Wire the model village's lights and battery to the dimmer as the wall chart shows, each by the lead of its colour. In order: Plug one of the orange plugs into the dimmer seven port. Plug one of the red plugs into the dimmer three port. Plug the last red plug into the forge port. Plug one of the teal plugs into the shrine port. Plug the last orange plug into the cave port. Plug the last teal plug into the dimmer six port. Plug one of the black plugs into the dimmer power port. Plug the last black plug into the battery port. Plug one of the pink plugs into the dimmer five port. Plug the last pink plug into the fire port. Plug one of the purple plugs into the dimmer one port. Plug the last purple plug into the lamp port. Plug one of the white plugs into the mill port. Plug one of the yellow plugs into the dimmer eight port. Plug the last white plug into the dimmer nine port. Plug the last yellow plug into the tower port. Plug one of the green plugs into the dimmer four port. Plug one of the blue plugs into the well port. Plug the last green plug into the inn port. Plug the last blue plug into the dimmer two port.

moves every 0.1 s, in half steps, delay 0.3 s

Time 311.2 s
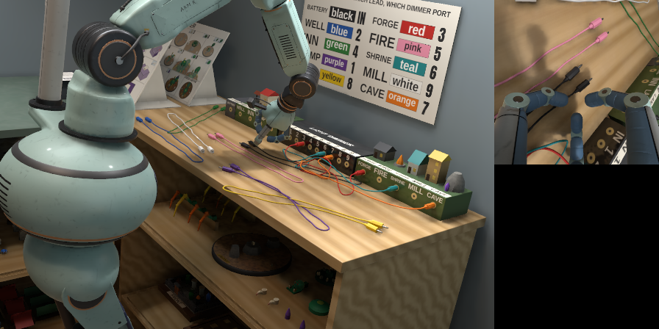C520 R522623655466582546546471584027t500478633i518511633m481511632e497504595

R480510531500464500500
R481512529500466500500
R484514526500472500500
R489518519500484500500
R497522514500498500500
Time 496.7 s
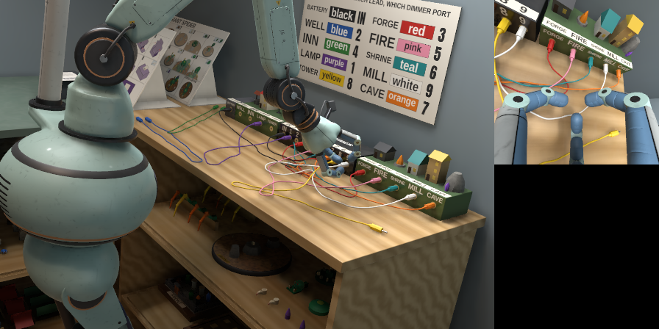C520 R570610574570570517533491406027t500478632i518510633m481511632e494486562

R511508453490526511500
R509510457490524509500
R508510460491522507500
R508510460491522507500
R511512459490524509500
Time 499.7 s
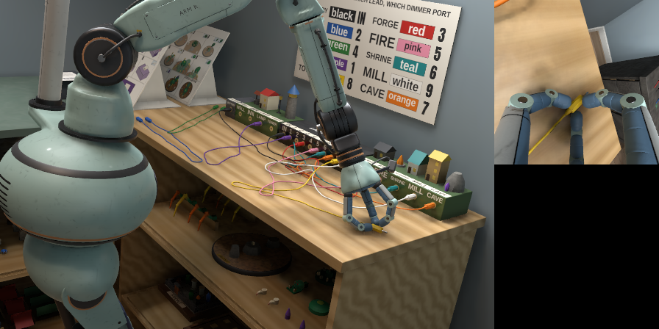C520 R584631536543582463474472408018t500484632i514509633m485509632e510505559

Rt500500499i498499499m501499499
Rt500502498i495497497m503498497
Rt500502497i495497496m504497496
R500504500
R500496500
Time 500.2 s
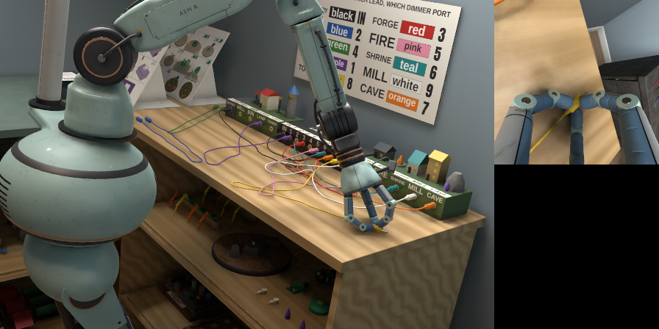C520 R584631536543582462474471408012t500486633i512507633m488507633e510505559

R500488500i498499499m505497496
R499478502t500503498i500500501
R497472501i501501502m503497497
R500472500m502496498
R500476500
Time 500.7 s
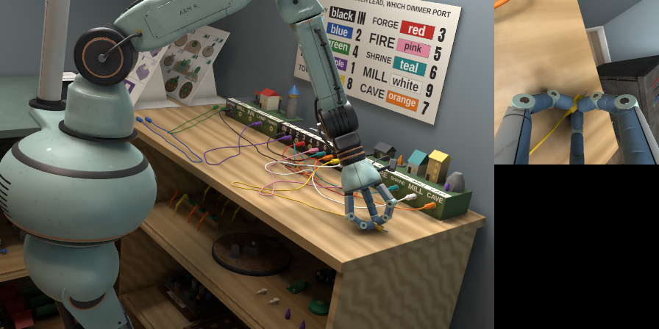C520 R584630536543582462474471408009t500486632i508505630m488508632e510505559

R500486500m502495498
hold
hold
R498488506
R493474512500498500500
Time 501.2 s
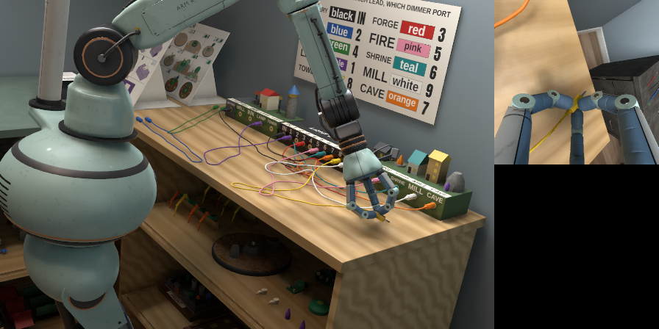C520 R584623536543582462474471408010t500486632i509505632m488508632e507500559

R491464520500490500500
R490464526500482500500
R492476527501472498500
R496490524501464498500
R496498522503462499500
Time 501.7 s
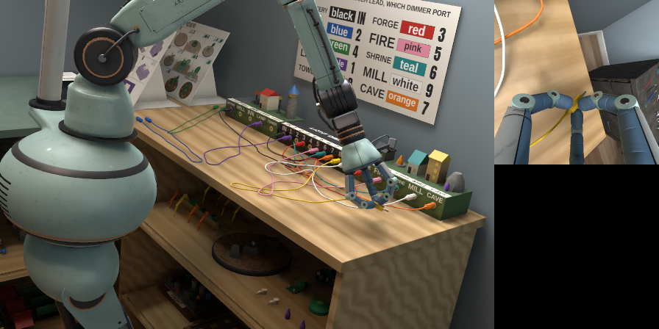C520 R583618540545582464479471407010t500486632i509506632m488508632e504496560

R497500520503466499500
R498500518502472501500
R498500516500474500500
R499500515501476498500
R500500513501476498500
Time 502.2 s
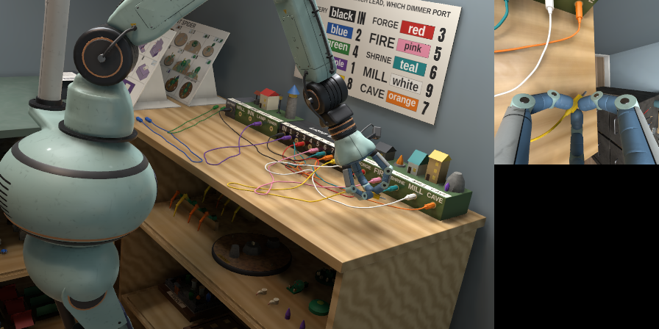C520 R582615546555581481508472404010t500486632i509506632m488508632e499491559

R500500513502478501500
R499500515502478501500
R499500515501478498500t500504497i501500501m503495497
R499500515501476498500
R498500516501474498500
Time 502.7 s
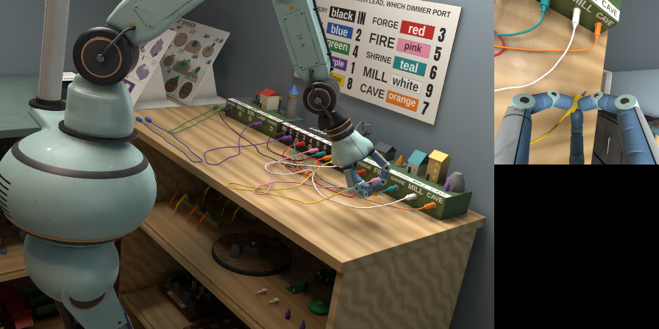C520 R582615550558581492526472408010t500486632i509506632m488508632e499490556

R498500518502472501500
R497500520502468501500
R499500521501464498500
R497500525501458498500
R496502528503452499500
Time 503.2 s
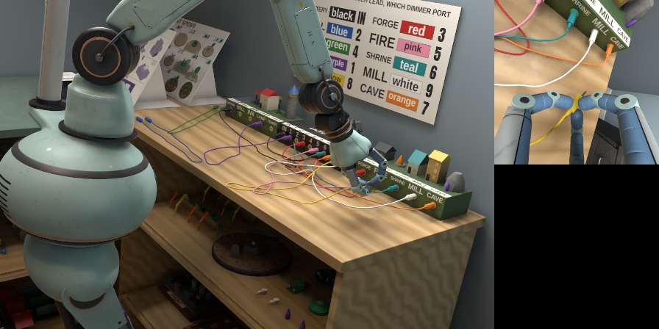C520 R581615555559581508549473417010t500486632i510506632m488508632e499490554

R497502531503446499500m504495496
R498500535503440499500i500499500m504494496
R499500538503436499500t500505496i499499499m505494495
R498500540503432499500
R498500540503432497500
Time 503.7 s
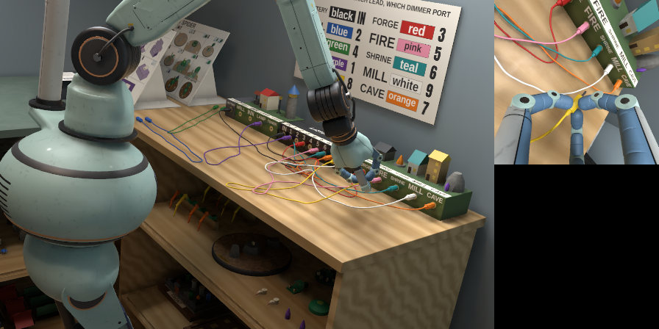C520 R581615563551579533579472445010t500486632i510506632m488508632e500492550

R498500540503432497500t500504497
R500500540503432499500
R501500543501432498500i500500501m504494496
R501500543501432496500
R500500542503434497500t500503497m503495497
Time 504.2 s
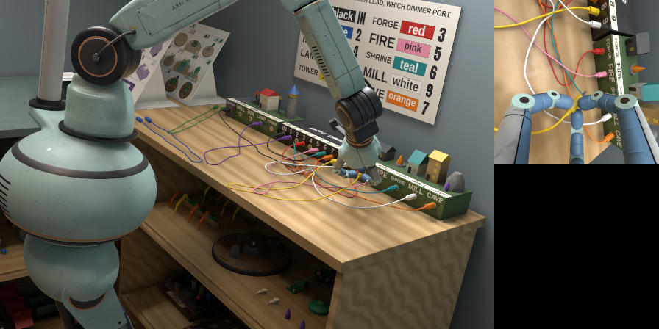C520 R579615574527578557596471495010t500486632i510505632m488507632e506499547

R495500543503442499500t500503498i501500500
R489500547503452499500
R476500553503470499500
R467500556500488500500
R460500558500496500500t500502498i500501500m501498498
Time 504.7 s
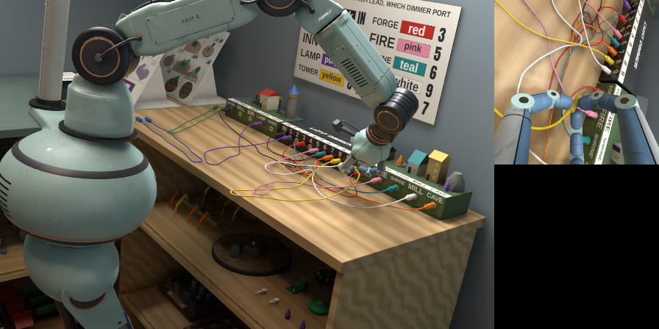C520 R578615586490577563580469551011t500485632i510505632m488507632e515513551

R458500557t500502499i498500499m502498499
R458500557
R458498557i500500499m501498499
R455500558
R458500557i500500499m502498499
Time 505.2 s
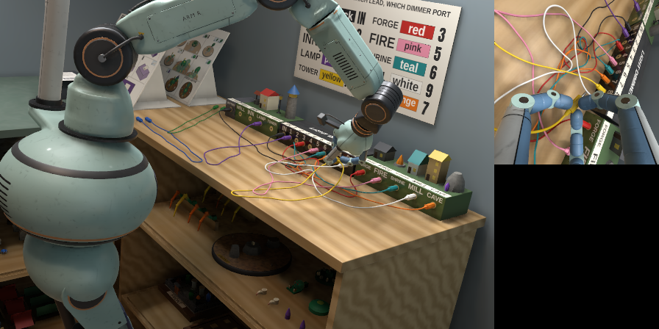C520 R567615602481577561572468562011t500485632i510506632m488507632e513511559

R458500557
R458498557
R456500556
R458500557
R458500557
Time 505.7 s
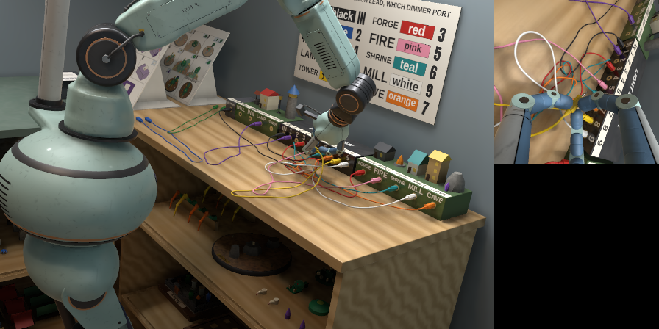C520 R556615618481577561572468562011t500485632i510506631m488507632e508504568

R458498557
R458500557
R457500559
R457498559
R456500556
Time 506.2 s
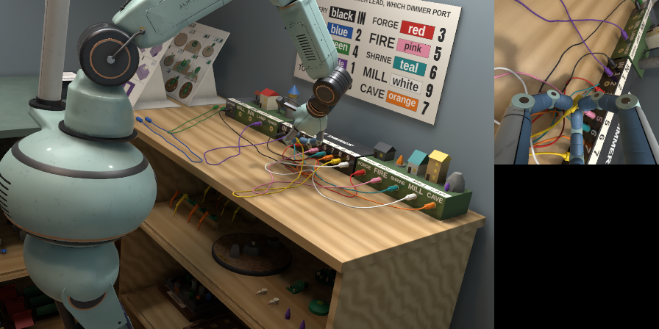C520 R544615634481577561572468562010t500485632i509506631m488507632e503500577

R458500557
R458500557
R459500555
R458498557
R458498557
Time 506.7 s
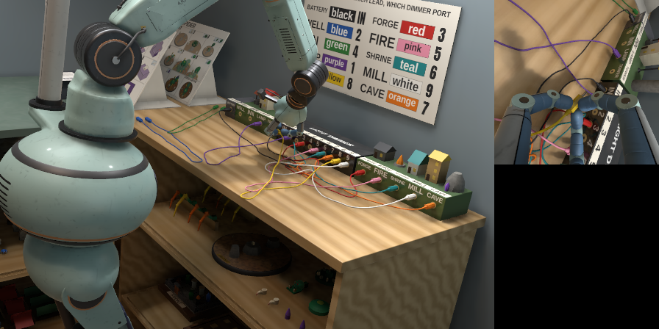C520 R532615650481577561572468562011t500485632i509506631m488507632e497497586

R458500557
R458500557
R462500552
R476500532
R491500512
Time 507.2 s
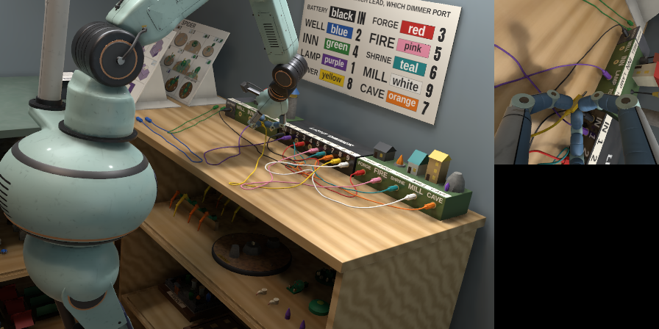C520 R520615665481577561572468562011t500485632i509506631m488507632e491496594

hold
hold
R483500524
R463500548
R457500559
